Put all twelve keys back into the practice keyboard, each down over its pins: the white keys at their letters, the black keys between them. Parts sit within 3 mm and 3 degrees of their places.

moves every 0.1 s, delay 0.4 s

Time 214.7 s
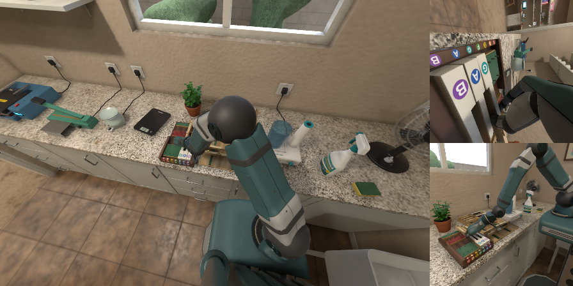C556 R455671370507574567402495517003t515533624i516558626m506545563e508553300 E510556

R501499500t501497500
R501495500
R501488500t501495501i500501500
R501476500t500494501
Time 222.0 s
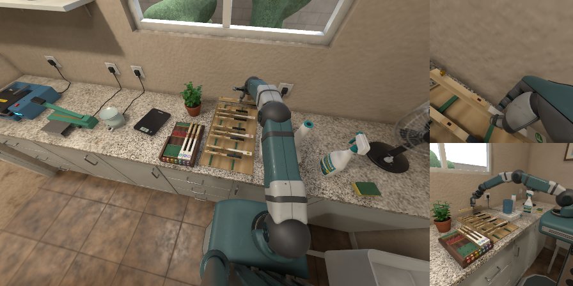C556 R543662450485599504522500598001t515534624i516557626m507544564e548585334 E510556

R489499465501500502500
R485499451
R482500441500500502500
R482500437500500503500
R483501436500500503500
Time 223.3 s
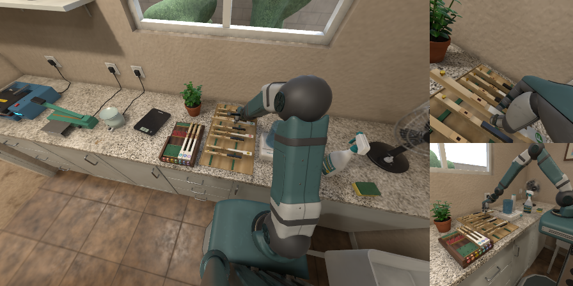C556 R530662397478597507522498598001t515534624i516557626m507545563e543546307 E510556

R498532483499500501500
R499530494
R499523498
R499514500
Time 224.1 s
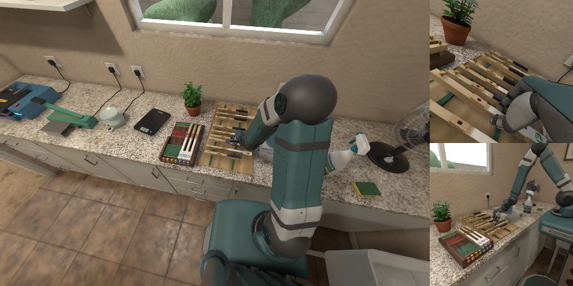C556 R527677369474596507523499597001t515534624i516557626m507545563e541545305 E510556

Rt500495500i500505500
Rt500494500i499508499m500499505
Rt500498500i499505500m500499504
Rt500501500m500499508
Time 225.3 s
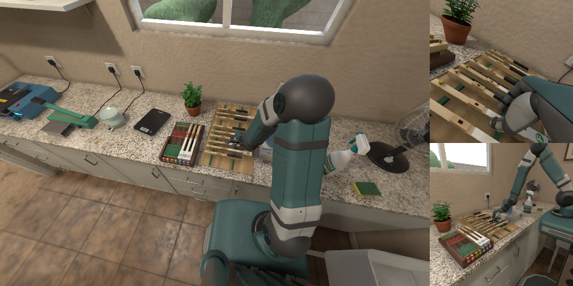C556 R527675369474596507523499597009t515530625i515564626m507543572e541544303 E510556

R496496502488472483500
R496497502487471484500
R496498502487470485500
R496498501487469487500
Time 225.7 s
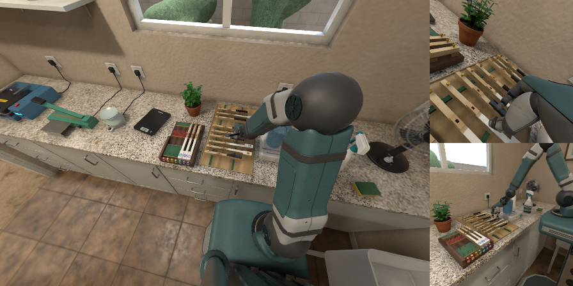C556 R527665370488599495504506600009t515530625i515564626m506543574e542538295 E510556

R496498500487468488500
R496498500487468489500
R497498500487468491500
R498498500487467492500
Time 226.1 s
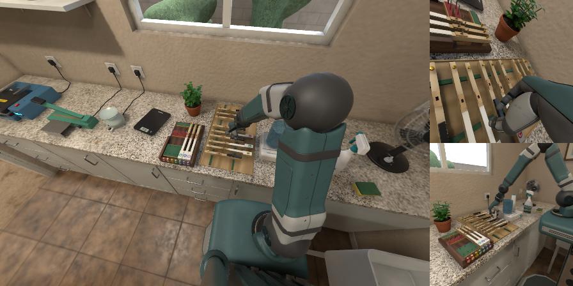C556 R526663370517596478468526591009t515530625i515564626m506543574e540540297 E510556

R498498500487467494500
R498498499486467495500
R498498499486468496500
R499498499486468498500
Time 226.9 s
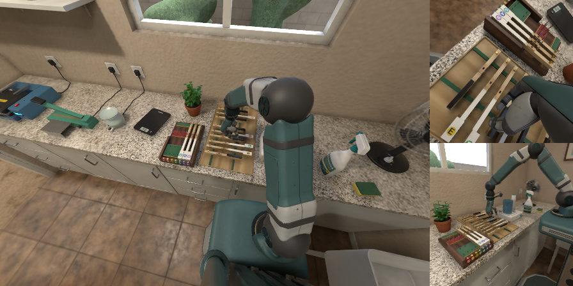C556 R526661369559579484423561517009t515530625i515564626m506543574e534549308 E510556

R500497499484470505500
R500497499483471507500
R500496500483472508500
R501496500482473509500
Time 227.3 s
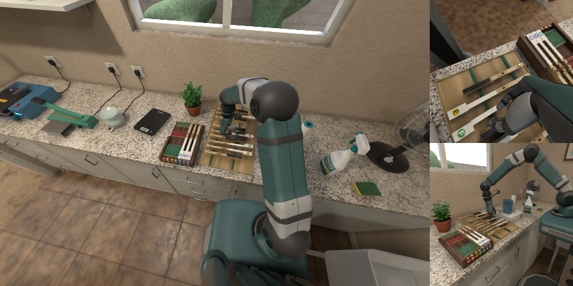C556 R526660369563577495426559468009t515530625i515564626m506543574e532554313 E510556

R501497500482474511500
R501498500482475512500
R500501501483477512500
R500511501486483511500
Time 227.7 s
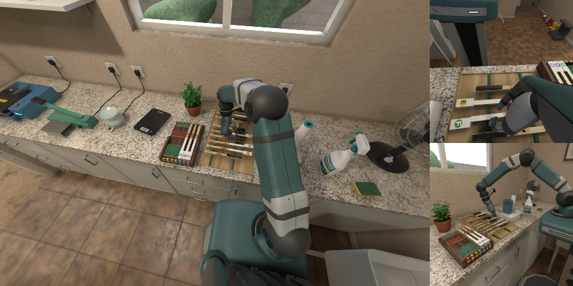C556 R526659369557582502443540428009t515530625i515564626m506543574e530560318 E510556

R500522501490488508500
R500525500495494504500
R500521500498498502500
R500513499
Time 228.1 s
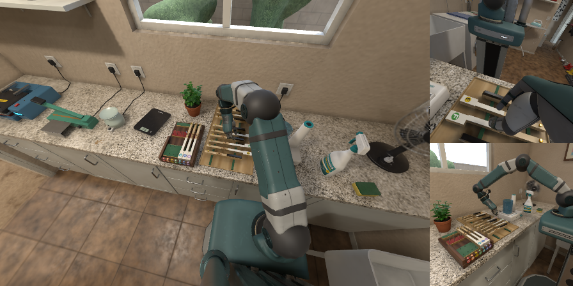C556 R526658369542591497469511405009t515530625i515564626m506543574e529567323 E510556

hold
hold
hold
R500504500
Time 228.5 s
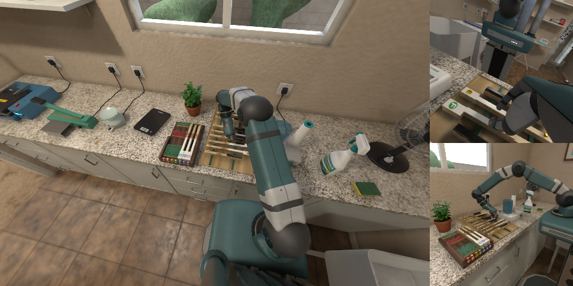C556 R526667369536593493480500402009t515530625i515564626m506543574e528574327 E510556

R499509500500500500500
R499515499
R499519499
R500520499
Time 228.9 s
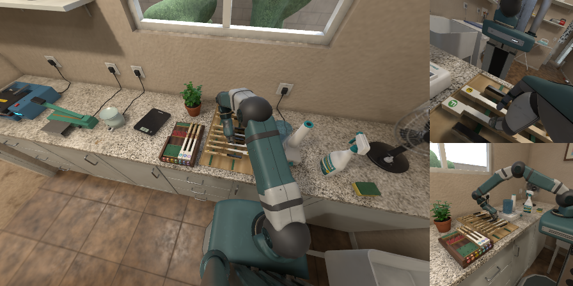C556 R526668369535593493480500402009t515530625i515564626m506543574e528575328 E510556

R500517500
R500512500
R500507499t500506500i501494500
hold
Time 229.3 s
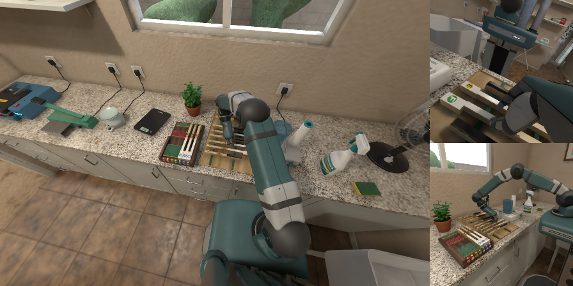C556 R526674369536593493480500402009t515530625i515564626m506543574e528578329 E510556

R500501500t500506500i501494500
Ri500495500
R500500500t500504498i500495498m500500499
Rt500508497i501491496m500500497
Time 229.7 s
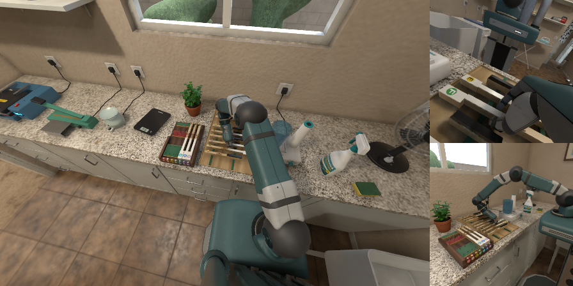C556 R525679369536593493480500402007t515531625i515563626m506543574e527581330 E510556

R500498500t501511496i502489495
R500489500m500500497
R500477500m500500497
R500460500m500500497
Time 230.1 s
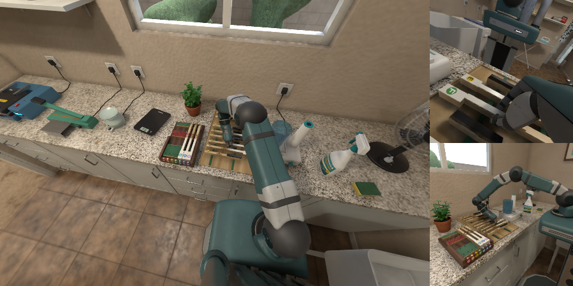C556 R525679369536593493480500402002t515534625i516558626m506544574e527581330 E510556

R500449499m500500497
R500453499
R500467499500500500500m500500497
R500483500
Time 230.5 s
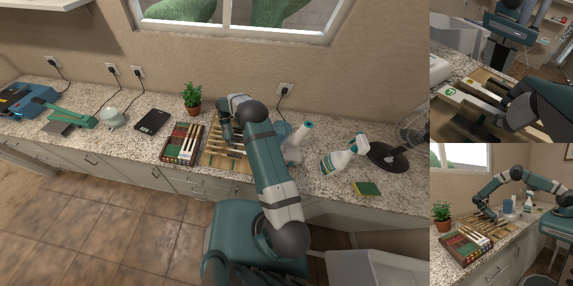C556 R525675369536593493480500402001t515535624i516557625m506544571e528579329 E510556

hold
Rm500500497
hold
R499500500
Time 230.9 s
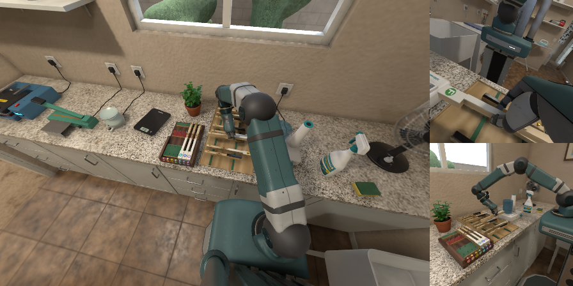C556 R525657369535593494480501402001t515535624i516557625m506544567e529569324 E510556

R495498501504501499500i502490497m500501498
R488497501509503497500
R476494500516507495500
R466492500522510494500
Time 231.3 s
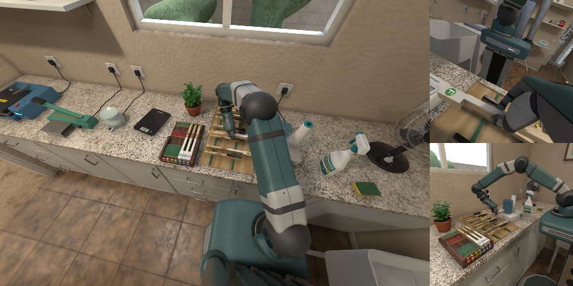C556 R525656369536593493480501402001t515535624i516557625m506544564e529568324 E510556

R460489499526513495500
R458489498528516498500
R458489497528518502500
R458489496527519505500
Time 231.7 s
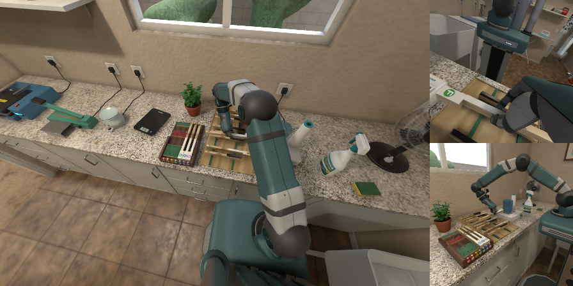C556 R520655369539592503476513404001t515535624i517558625m506545562e526564320 E510556

R458488495525519508500
R458488494523520511500
R457489492522520514500
R456489490520520517500
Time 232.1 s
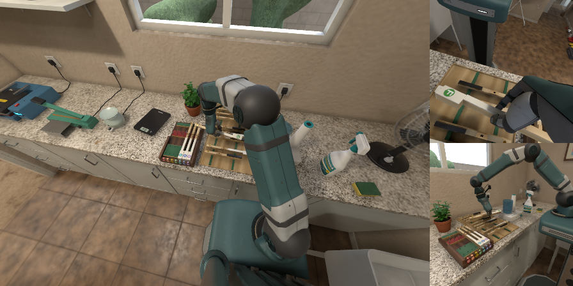C556 R503650369546584527458548423001t515535624i517558625m506545562e521552308 E510556

R455488487518520520500
R455488485516519523500
R455488483514518525500
R456488481511517528500
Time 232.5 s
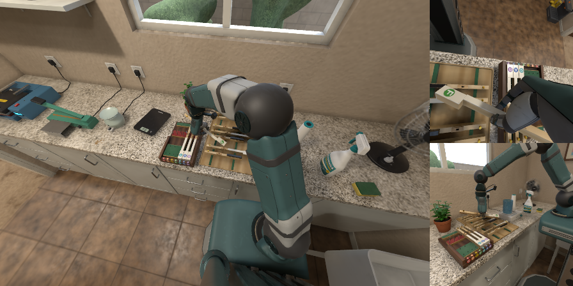C556 R485646367544579542432560458001t515535624i517558626m506545562e521543295 E510556

R458489480509516528500
R462490480506513527500
R471493484504509522500
R480495489502505515500
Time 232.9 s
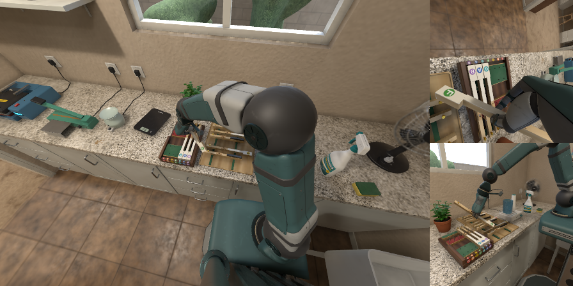C556 R466641362532580550409541492001t515535624i517558626m506545562e522538284 E510556

R490498494501502507500
hold
R499500499500500501500t503510497
hold
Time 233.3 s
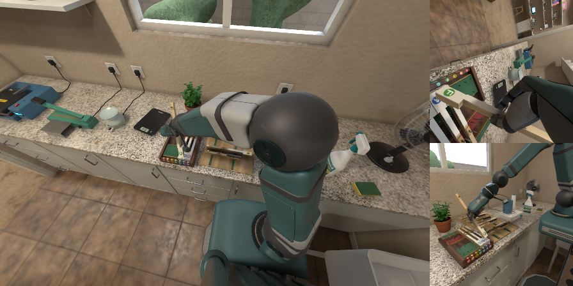C556 R451637355512584553401506513001t515535624i517558626m506545562e523535278 E510556

hold
R500504500501500501500
R501509501502500502500
R501517504503500503500
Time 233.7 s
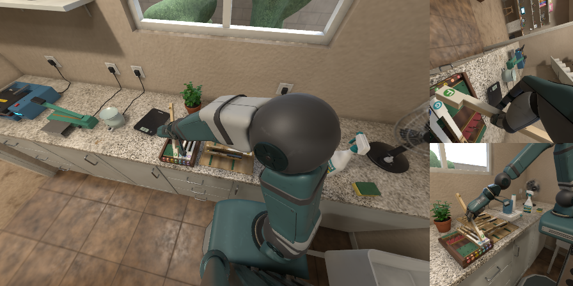C556 R448636354507584553401499515001t515535624i517558626m506545562e523535277 E510556

R501521508503501502500
R502523514504500501500
R502521519505500500500
R503521521506500500500
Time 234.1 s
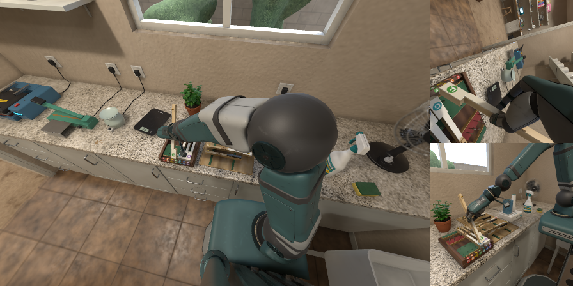C556 R448638354506584555401497515001t517535624i517558625m506545562e522535278 E510556

R503522521506500500500
R503524520505500500500t500510497
R502525518504500499500
R502525515504500499500
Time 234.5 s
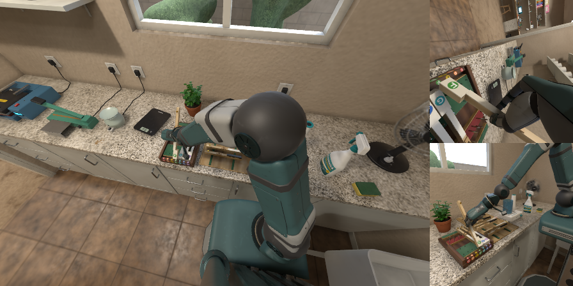C556 R448647359505581559401495516001t517535624i517558625m506545562e517539284 E510556

R502523512504500500500
R502518508
R501512505
R500504502499501500500
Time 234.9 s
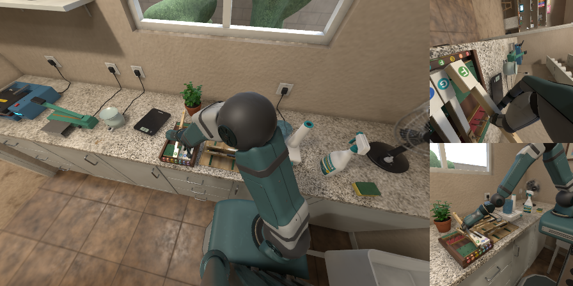C556 R449656368506576564401494515001t517535624i517558625m506545562e512546292 E510556

R499499501497502500500
R497496500494503501500
R496497499491505502500
R496498499491505502500
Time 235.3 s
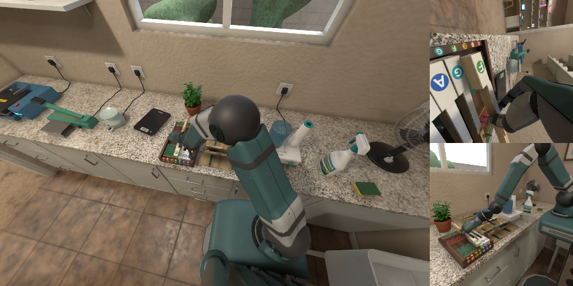C556 R450664372506574567401494515001t516535624i517558625m506545562e508551298 E510556

R497498500493504501500
R499499500496502500500
hold
hold
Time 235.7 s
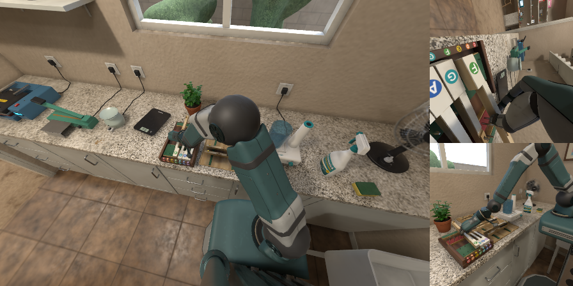C556 R449664372507579561402494520001t516535624i517558625m506545562e509551297 E510556

R500496499
R500493499
R500491500
R500492500
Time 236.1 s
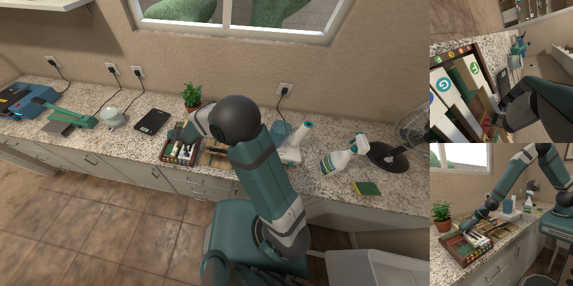C556 R448664371509583555403495524001t516535624i517558625m506545562e509550297 E510556

R500495500
hold
hold
R501500500502499499500
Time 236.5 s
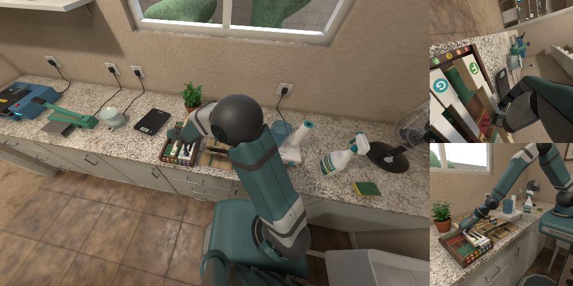C556 R448661371509583555403495524001t516535624i517558625m506545562e510549296 E510556

R501501500504497499500
R501501499505496498500
R501501499505496498500
hold
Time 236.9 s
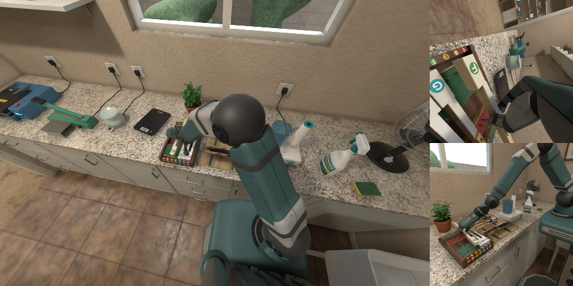C556 R448660371509583555403495524001t516535624i517558625m506545562e510549296 E510556

R501500499
hold
hold
R500501500501500500500
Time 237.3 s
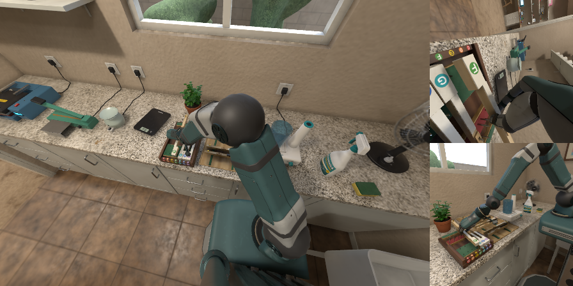C556 R448660371508579560402496519001t516535624i517558625m506545562e510549296 E510556

R500503500501500501500
R501506500
R501508500501500500500
R501506500501499499500
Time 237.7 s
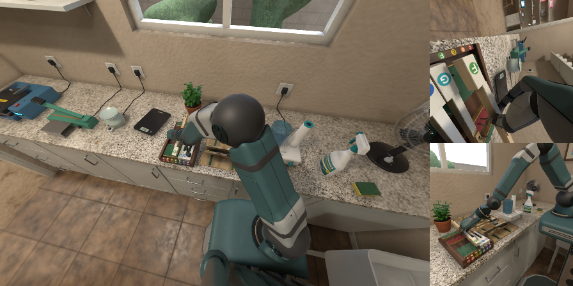C556 R448660371508579561402496518001t516535624i517558625m506545562e510549296 E510556

R500503500502499499500
R500503499502499500500
R501505499
R500505500
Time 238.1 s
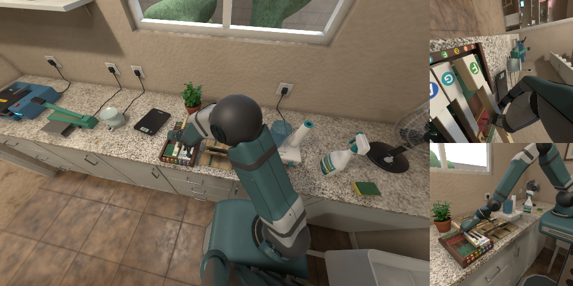C556 R449663371507578562402495518001t516535624i517558625m506545562e509550297 E510556

R500505500
R500505500
R500506500
R500506500t499510497
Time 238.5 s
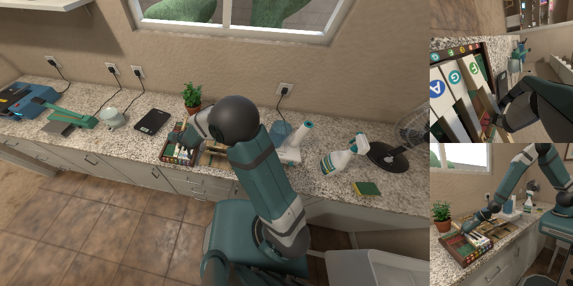C556 R449664371507577564402495517001t516535624i517558625m506545562e508551297 E510556

R500505500
R500503500
hold
hold
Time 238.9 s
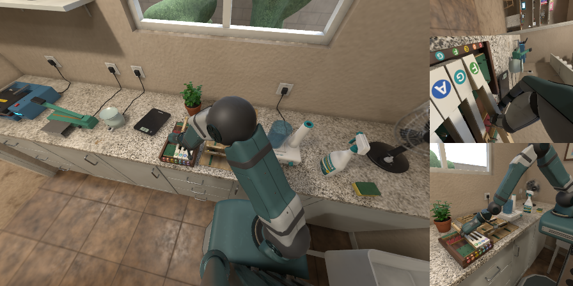C556 R449667371507577564402495517001t516535624i517558625m506545562e507552299 E510556

hold
R501501499
R500502499
R500503499
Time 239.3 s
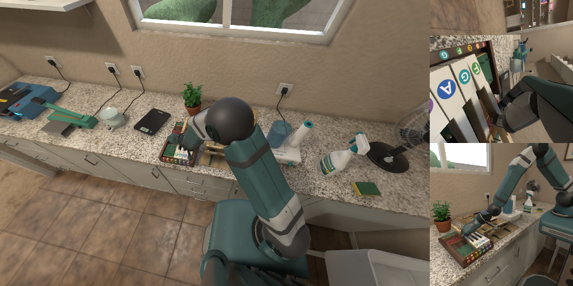C556 R449668371507577564402495517001t515535624i516558626m506545562e507553299 E510556

R500504500
R500504500
R500503499t501507498i501492497
R500502499t500502499i500497499
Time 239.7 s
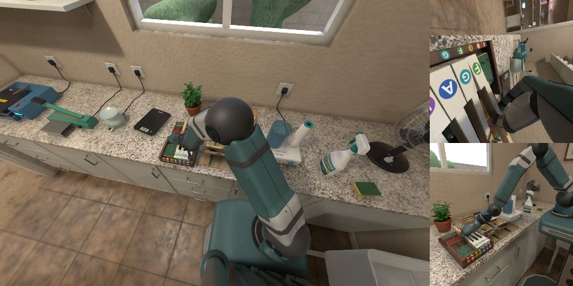C556 R449669371507577564402495517001t515535624i516558626m506545562e506554299 E510556

Rt500499500i500501500
Rt500497500i500503500
Ri500503500
Rt500498500
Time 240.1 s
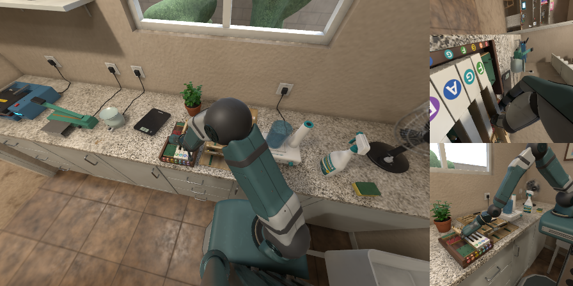C556 R449670371507577564402495517001t515535624i516558626m506545562e506555300 E510556

R501498500
R501494500t500498500
R501488500t500496500i500502500
R500476500t500497500m500500502
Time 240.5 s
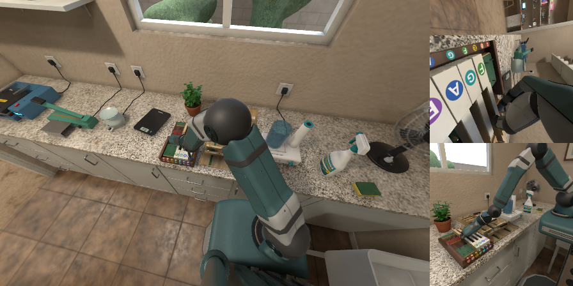C556 R449670371507577564401495516005t514533624i516560625m507545562e506555300 E510556

R500466500t500499500i499502500m500497504
R500468500m500500506
R501476500m500498505
R500487501m500500506
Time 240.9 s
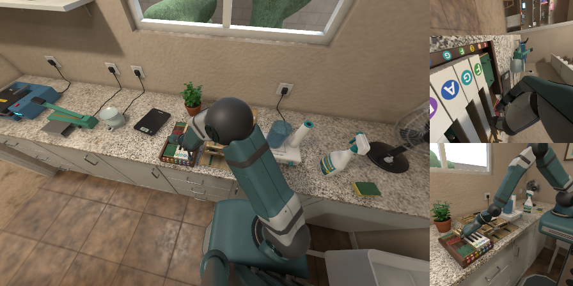C556 R449668371507577564402495517007t514531624i516562626m507545562e507553299 E510556

Rm500500505
R500499500m500501504
Rm500500502
R501500500500500499500m500500502
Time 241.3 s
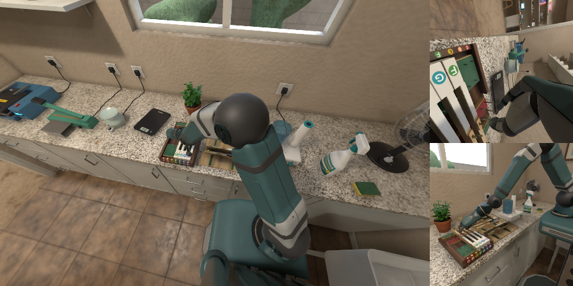C556 R449656371507577564401495516009t514530624i515564626m507544568e511547294 E510556

R506500501499499495500
R513500502498497490500
R524500503495494482500
R534501503492491476500
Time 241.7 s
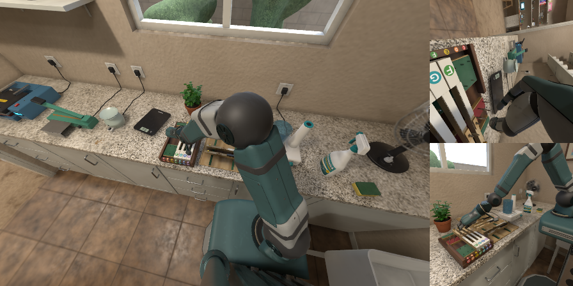C556 R449655371507577564401495516009t514530624i515564626m507543573e512546293 E510556

R540501503490489473500
R543501503487487472500
R544501501485485473500
R545501500483483475500
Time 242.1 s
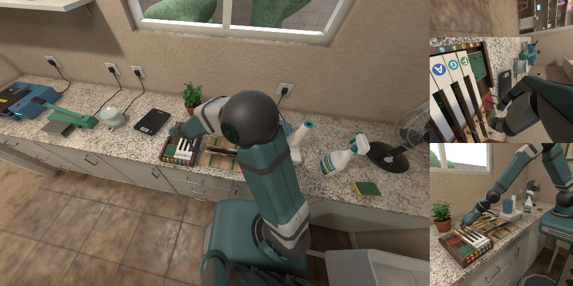C556 R456655372517577561402514510009t514530624i515564626m507543574e514545293 E510556

R545501499481482477500
R545501498479482480500
R544501496477482482500
R543501494475482485500
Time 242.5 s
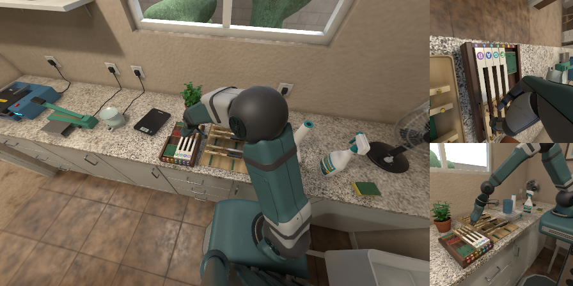C556 R474656372536577552414550485009t514530624i515564626m507543574e518544294 E510556

R541501493474482488500
R540501491473482491500
R539501490472483494500
R537502489470484497500
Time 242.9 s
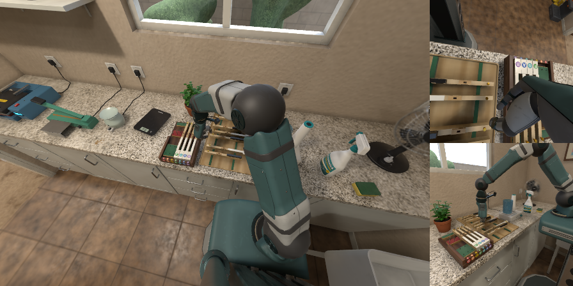C556 R492656370545580540439560448009t514530624i515564626m507543574e520548301 E510556

R535504488470486499500
R531507488472488501500
R524516489477491503500
R516524492484494503500
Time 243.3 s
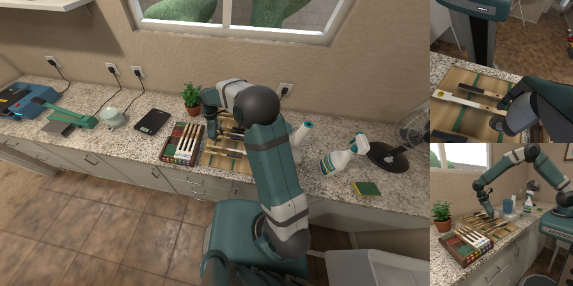C556 R509656366547586520463539416009t514530624i515564626m507543574e522554310 E510556

R508526495491497501500
R502521498
R500513499
hold
